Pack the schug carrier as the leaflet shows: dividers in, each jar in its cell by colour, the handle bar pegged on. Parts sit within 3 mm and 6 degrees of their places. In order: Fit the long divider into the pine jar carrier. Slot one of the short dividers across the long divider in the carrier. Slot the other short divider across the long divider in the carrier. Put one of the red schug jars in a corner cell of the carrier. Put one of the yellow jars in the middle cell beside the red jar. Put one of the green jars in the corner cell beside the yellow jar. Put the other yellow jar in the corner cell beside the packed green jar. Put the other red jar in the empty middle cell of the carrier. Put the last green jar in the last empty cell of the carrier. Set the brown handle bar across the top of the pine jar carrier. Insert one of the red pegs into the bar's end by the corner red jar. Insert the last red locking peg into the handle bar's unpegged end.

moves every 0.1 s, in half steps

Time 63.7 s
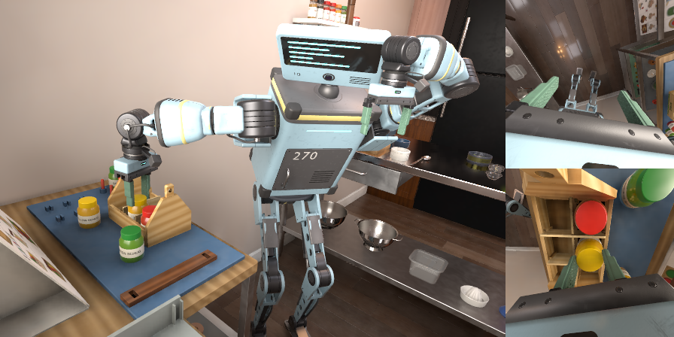C520 R429611461500600500455501411045e504545459 L593554476500600501403500474110e658514515

R500516500
R500506500
hold
hold
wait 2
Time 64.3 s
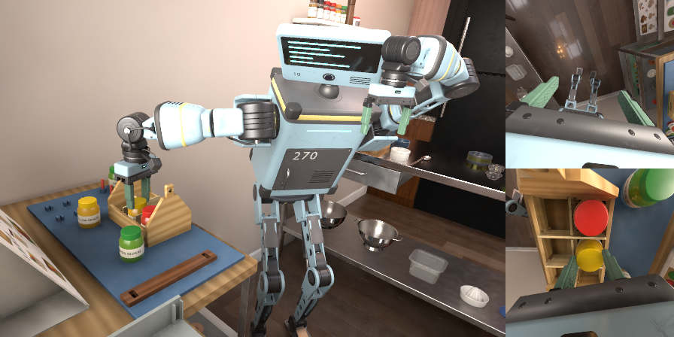C520 R429612461500600500455500411045e504547459 L593554476500600501403500474110e658514515

R500500500500500500510
R500500500500500500507
hold
hold
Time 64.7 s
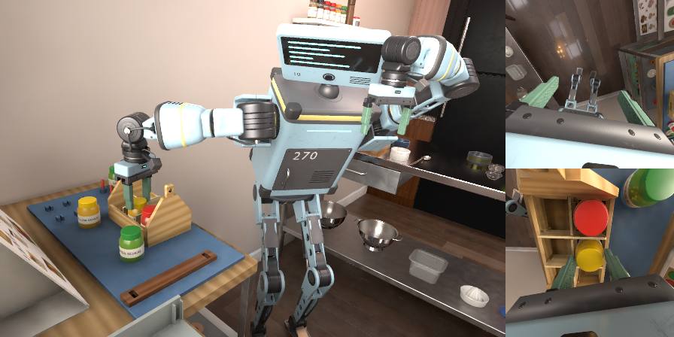C520 R429612461500600500455500411052e504547459 L593554476500600501403500474110e658514515

hold
hold
R499478503500500500512
R494456508500502500500
R484442528500506500500
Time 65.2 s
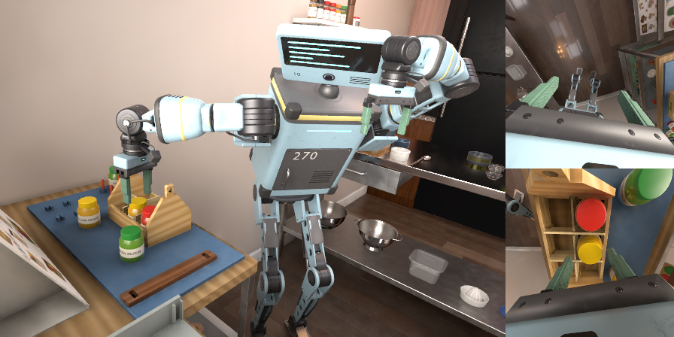C520 R428607462500600500454500411064e504544460 L593554476500600501403500474110e658514515

R472440549500512500500
R460448566500516500500
R453460576502518499500
R452476583502520499500e437480514
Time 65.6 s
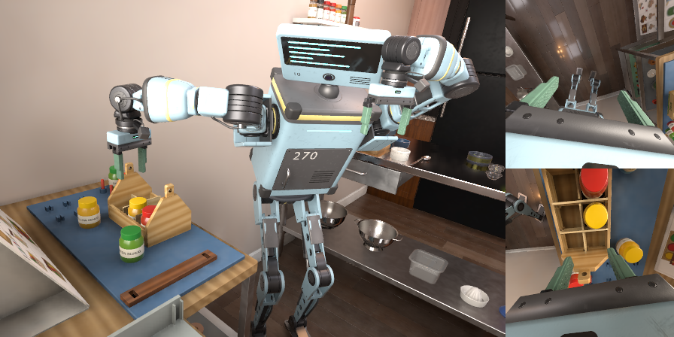C520 R419595477500600501443501418064e495538462 L593554476500600501403500474110e658514515

R450492586500522500500e434482517
R450506586500522500500
R450514586500522500500
R450520584500522500500
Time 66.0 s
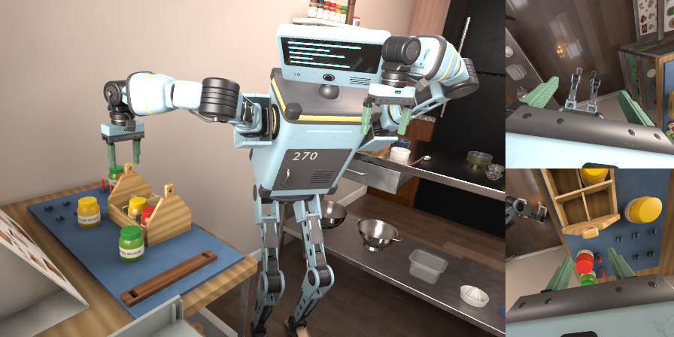C520 R408597496500600500430500429064e480536466 L593554476500600501403500474110e658515515

R450524584502522499500
R450528584502522499500
R452528583501520502500
R454524578501516502500
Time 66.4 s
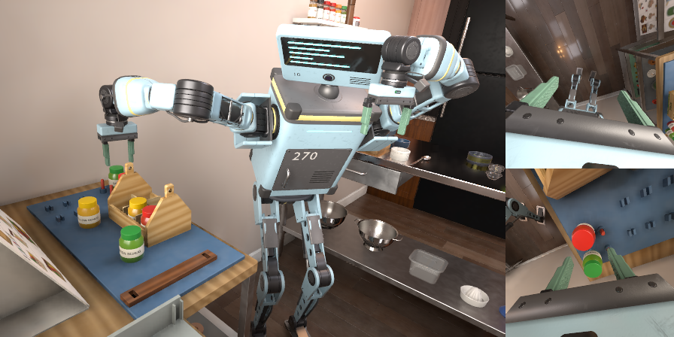C520 R397602514500600501420501440064e463539472 L593554476500600501403500474110e658515515

R460518570500514500500
R469512554500510500500
R480506536501506502500
R491500518
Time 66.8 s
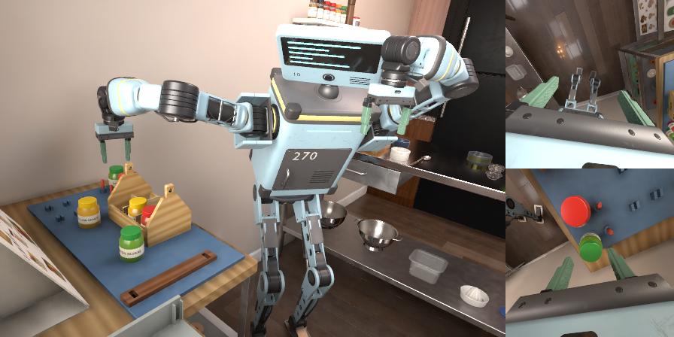C520 R391605524500600501416501446064e452541479 L593554476500600501403500474110e658515515

hold
R500500500
hold
hold
R497520497
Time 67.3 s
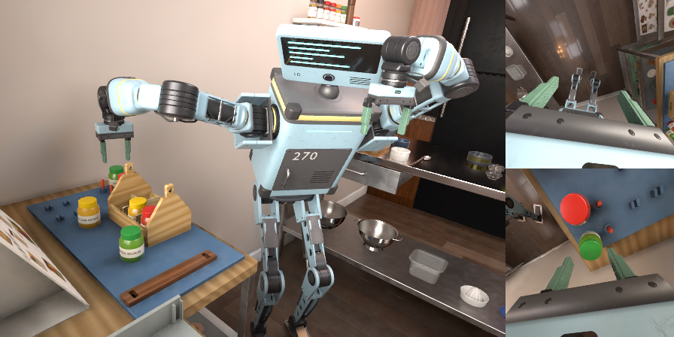C520 R390605524500600501416500445064e452541479 L593554476500600501403500474110e658514515

R496538495
R497540497
R500530500
R500520500
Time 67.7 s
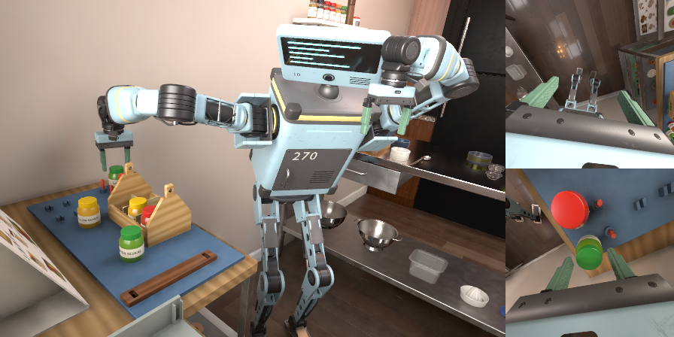C520 R390613524500600501416500445064e451543479 L593554476500600501403500474110e658514515

R500510500
R500504500
hold
hold
R500500500500500500460
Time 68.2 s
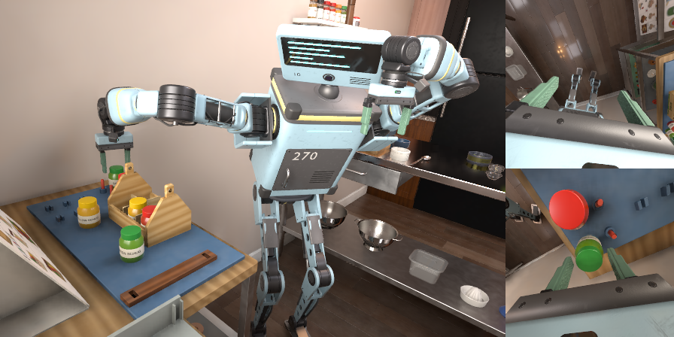C520 R390614524500600501416500445064e451544479 L593554476500600501403500474110e658514515

R500500500500500500460
R500500500500500500460
R500500500500500500460
R500500500500500500490
R500500500500500500490
R500500500500500500490
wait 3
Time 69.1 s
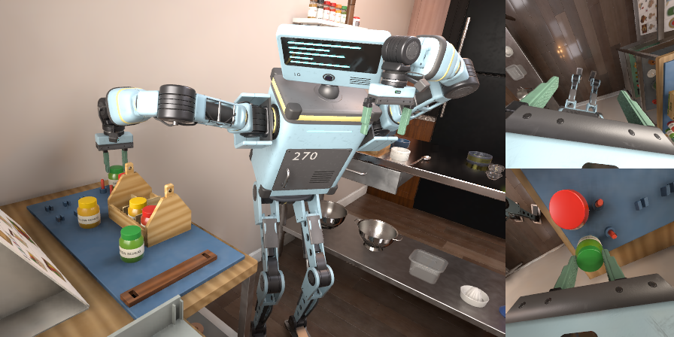C520 R390614524500600501416500445045e451544479 L593554476500600501403500474110e658514515

R500476500
R499450498
R502426493
R506412487
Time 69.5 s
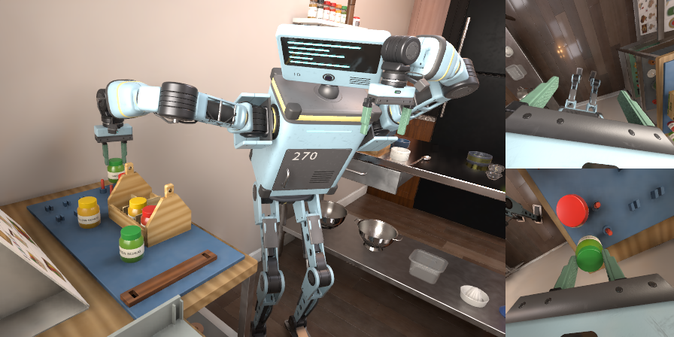C520 R390604523500600501416500446045e452541479 L593554476500600501403500474110e657514515

R514406472
R522412457
R529422442
R535432434
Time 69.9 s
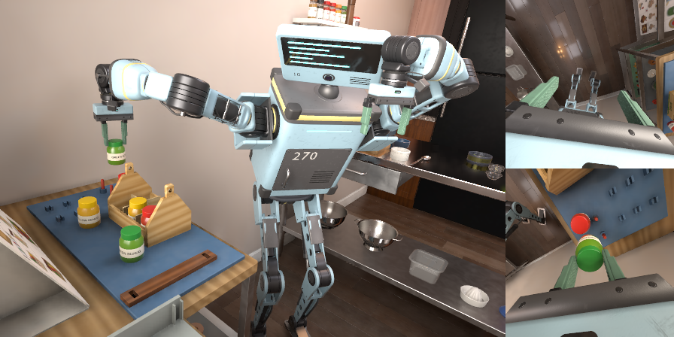C520 R394587516500600501416500446045e460536475 L593554476500600501403500474110e657514515

R537440427e559480474
R540448422e560482476
R543456419
R544462416
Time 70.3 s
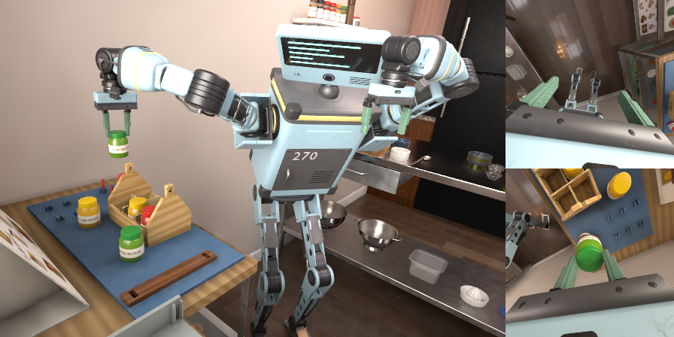C520 R402575500500600501416500446045e474533469 L593554476500600501403500474110e657514515

R545470412e565476487
R545478412e564478490
R547490411e560500484
R544510416e553518481
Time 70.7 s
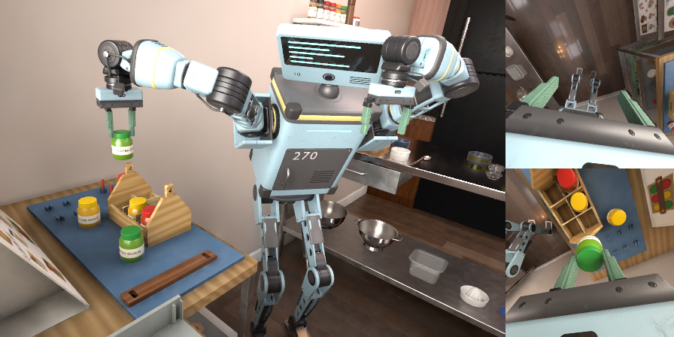C520 R414570479500600501416500446045e488531466 L593554476500600501403500474110e658514515

R531546441
R515576470
R505590490
R499584498
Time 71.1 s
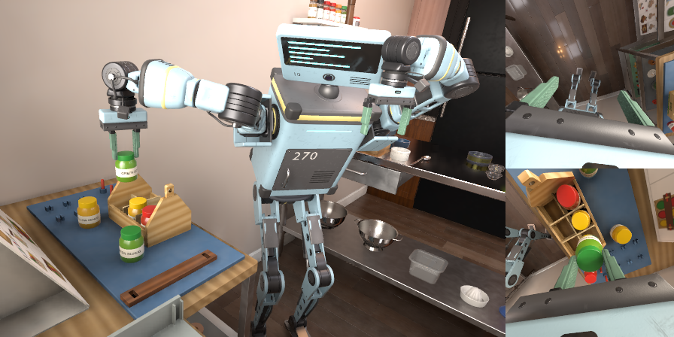C520 R418584470500600501416500446045e494539462 L593554476500600501403500474110e658514515

R501564502
R501542502
R500520500
hold
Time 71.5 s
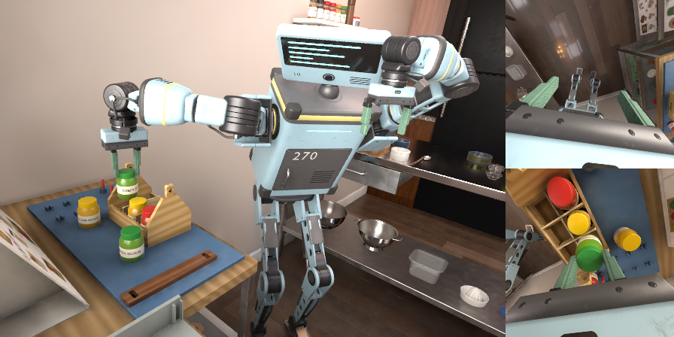C520 R418595470500600501416501446045e494545460 L593554476500600501403500474110e658514515

hold
hold
hold
R496506506
R490516509
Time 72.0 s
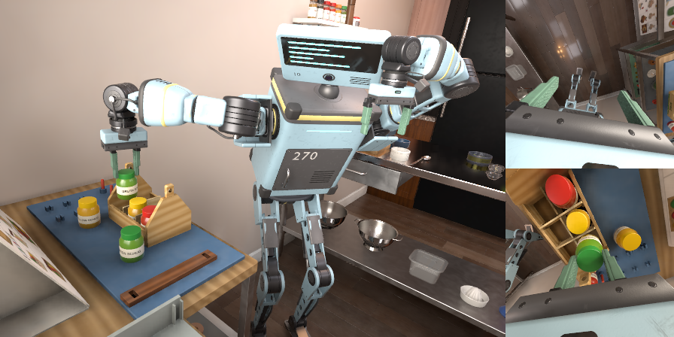C520 R418596471500600501416500446045e493545460 L593554476500600501403500474110e658514515

R492524507
R498528501
R500538500
R500548500
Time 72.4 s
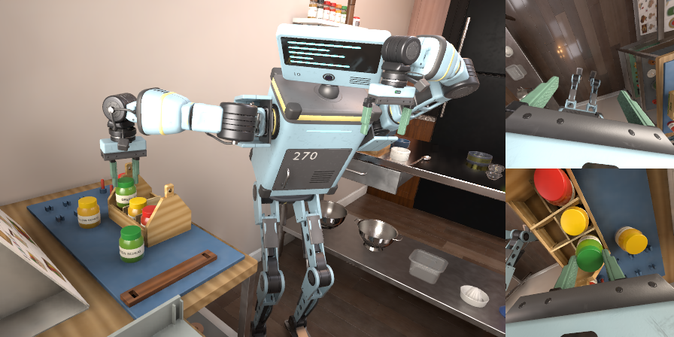C520 R417604471500600501416500445045e492548459 L593554476500600501403500474110e658514515

R501548502
R500542500
R500528500
R500516500
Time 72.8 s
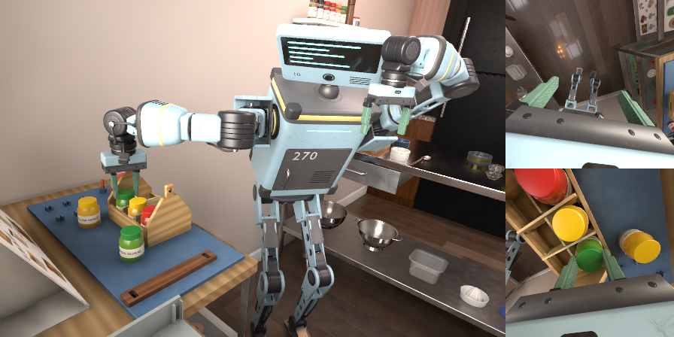C520 R417612471500600501416500445045e492553459 L593554476500600501403500474110e658514515

hold
hold
hold
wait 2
R500500500500500500510
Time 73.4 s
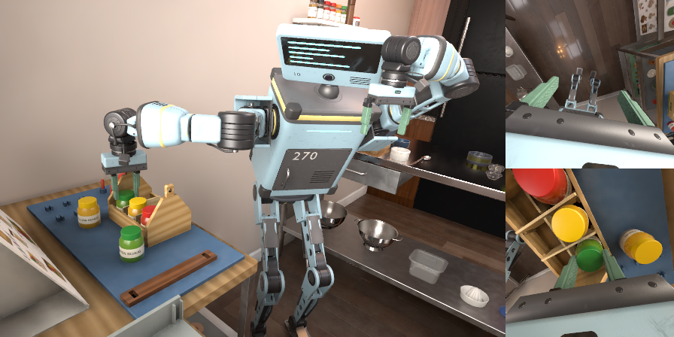C520 R417612471500600501416500446045e492553459 L593554476500600501403500474110e658514515

R500500500500500500507
hold
hold
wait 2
R500480500500500500512
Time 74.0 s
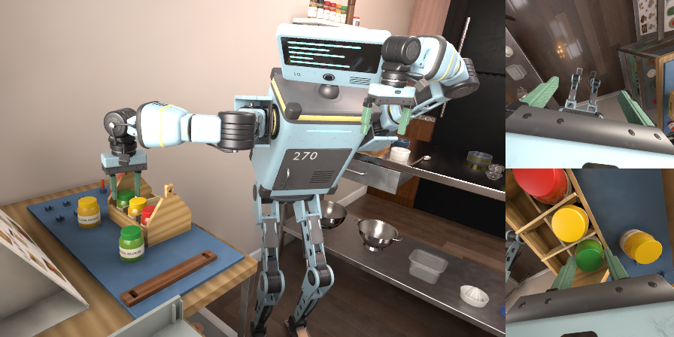C520 R417612471500600501416500445052e492553459 L593554476500600501403500474110e658514515

R497460499
R480448492
R460446481
R438464472
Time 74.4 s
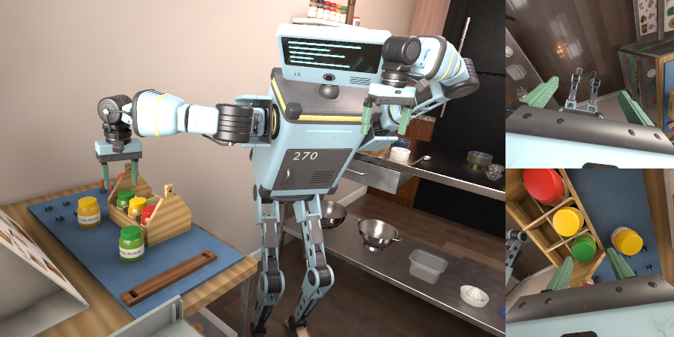C520 R414603470500600501416500446064e488549460 L593554476500600501403500474110e658514515

R426486465
R427506465
R439518469
R457524478
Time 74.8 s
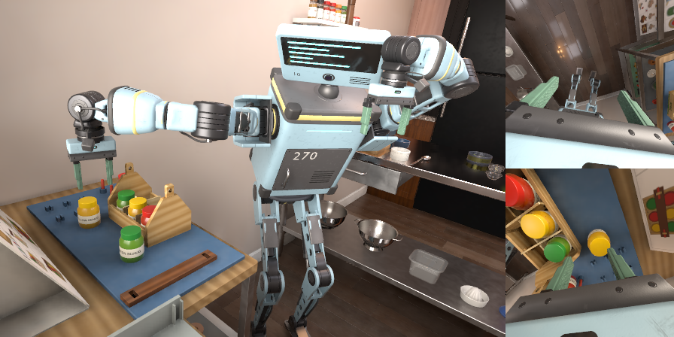C520 R398602462500600502416501446064e474550464 L593554476500600501403500474110e658514515

R473522488
R487512494
R495504497
hold
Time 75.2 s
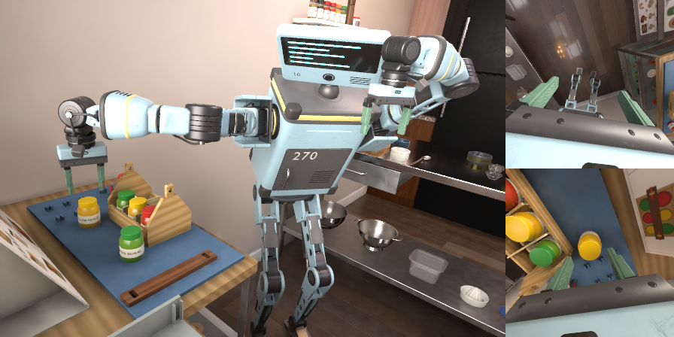C520 R394605460500600501416501446064e470552465 L593554476500600501403500474110e658514515

hold
hold
R500520500
R499542498
R499544498
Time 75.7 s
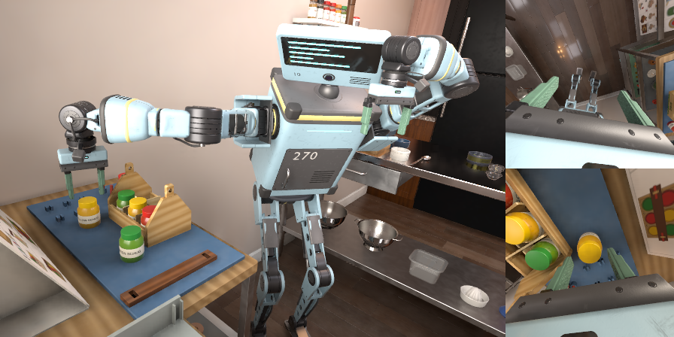C520 R394609460500600501416500446064e470554465 L593554476500600501403500474110e658514515

R500532500
R501518502
R500510500
hold
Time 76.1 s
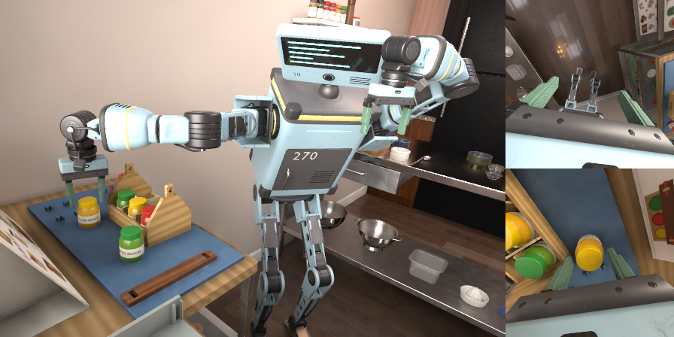C520 R394614460500600501416500446064e470556464 L593554476500600501403500474110e658514515

hold
R500500500500500500460
R500500500500500500460
R500500500500500500460
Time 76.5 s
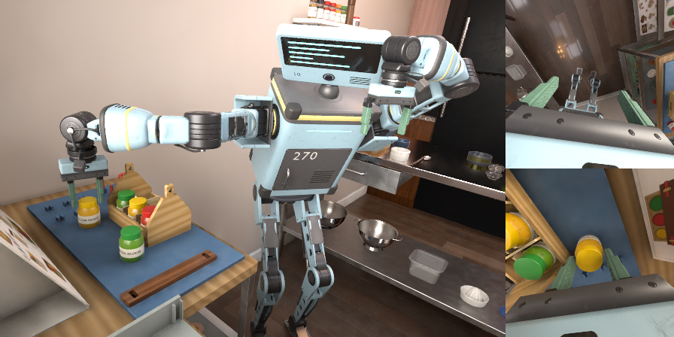C520 R394614460500600501416500446054e470556464 L593554476500600501403500474110e658514515

R500500500500500500460
R500500500500500500490
R500500500500500500490
R500500500500500500490
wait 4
R500476500
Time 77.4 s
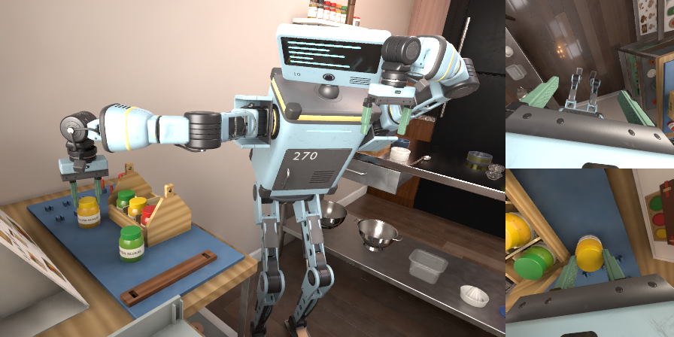C520 R394614460500600501416500446045e470556464 L593554476500600501403500474110e658514515

R504452499
R517430494500496500500
R533420491500494500500
R554422499500490500500
